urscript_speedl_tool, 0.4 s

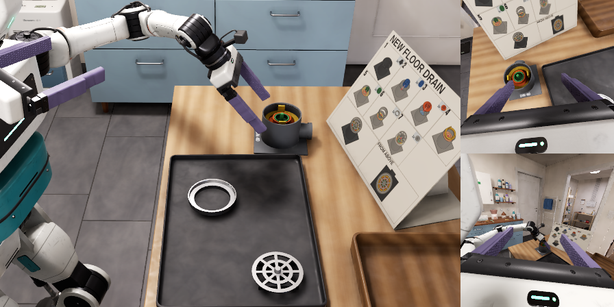R -269 495 860, 62 7 78, 77 7 -63, 128. L 83 805 1157, 61 79 -6, -11 1 -99, 128. Camera 939, 0 63 78, 100 -1 0

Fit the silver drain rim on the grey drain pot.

speedl(in_tool([0.000, 0.000, 0.000, 0.00, 0.00, 0.00]), a=5) # right
rq_move(0) # right
speedl(in_tool([-0.136, 0.196, -0.061, -0.32, -0.06, 0.43]), a=5) # left
rq_move(0) # left
